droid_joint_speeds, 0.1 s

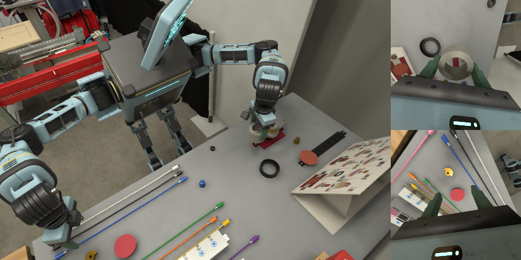R joints 148 62 -105 74 -80 103 -53, 537 -503 182, 0 0 -100, -90 44 0, 70. L joints 137 37 -91 87 102 -99 125, 558 208 163, 0 0 -100, -96 29 0, 71. Torso joints 357. Base. Camera 921 -314 884, -54 34 -77, 57 82 -4

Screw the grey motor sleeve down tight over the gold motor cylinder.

[0.01, -0.01, 0.00, -0.01, 0.00, 0.01, 0.00, 0.37, 0.29, 0.46, -0.20, 0.13, 0.14, -0.07, 0.99, 0.44, -0.005, 0.000, 0.000, 0.00]
